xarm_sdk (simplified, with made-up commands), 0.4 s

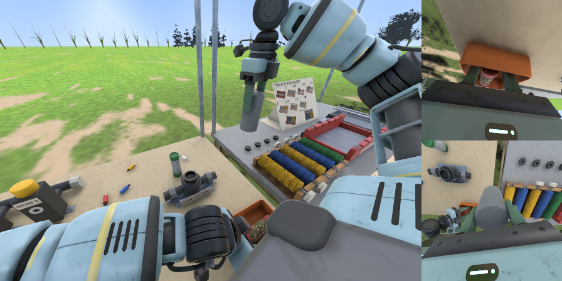R 437 -422 308, 1 0 -100, 14 -99 0, 57. L 268 -238 21, -11 -57 -82, 98 -18 0, 47. Base. Camera 200 -57 455, 64 -53 -56, -64 -77 0
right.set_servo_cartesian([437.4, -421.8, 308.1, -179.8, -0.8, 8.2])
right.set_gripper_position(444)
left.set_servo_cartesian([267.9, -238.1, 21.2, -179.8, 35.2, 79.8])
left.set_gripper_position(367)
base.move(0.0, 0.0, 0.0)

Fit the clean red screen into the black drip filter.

right.set_servo_cartesian([437.4, -421.7, 308.4, -179.9, -0.8, 8.2])
right.set_gripper_position(369)
left.set_servo_cartesian([267.6, -238.2, 50.9, -179.8, 35.2, 79.8])
base.move(0.0, 0.1, 0.0)
